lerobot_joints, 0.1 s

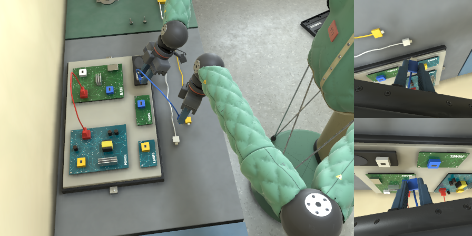R joints 103 36 -109 115 59 -67 72, 795 -62 125, 55 6 -83, -24 97 -9, 21. L joints 100 44 -101 126 69 -87 58, 683 138 141, 38 12 -92, 37 89 27, 21. Torso joints 640. Base. Camera 786 827 1131, -7 -57 -82, -99 13 -1
{"right_j1.pos": 102.9, "right_j2.pos": 36.4, "right_j3.pos": -109.3, "right_j4.pos": 114.9, "right_j5.pos": 59.4, "right_j6.pos": -66.7, "right_j7.pos": 72.5, "right_grip.pos": 19, "left_j1.pos": 99.6, "left_j2.pos": 44.4, "left_j3.pos": -101.0, "left_j4.pos": 126.1, "left_j5.pos": 69.5, "left_j6.pos": -86.6, "left_j7.pos": 58.3, "left_grip.pos": 19, "t1.pos": 639.6, "forward.pos": 0.0, "left.pos": 0.0, "turn_left.pos": 0.0}

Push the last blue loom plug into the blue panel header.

{"right_j1.pos": 101.1, "right_j2.pos": 35.6, "right_j3.pos": -108.5, "right_j4.pos": 109.0, "right_j5.pos": 55.6, "right_j6.pos": -65.7, "right_j7.pos": 78.3, "right_grip.pos": 0, "left_j1.pos": 97.5, "left_j2.pos": 41.9, "left_j3.pos": -99.1, "left_j4.pos": 124.8, "left_j5.pos": 62.0, "left_j6.pos": -83.7, "left_j7.pos": 71.2, "left_grip.pos": 0, "t1.pos": 639.4, "forward.pos": 0.0, "left.pos": 0.0, "turn_left.pos": 0.0}
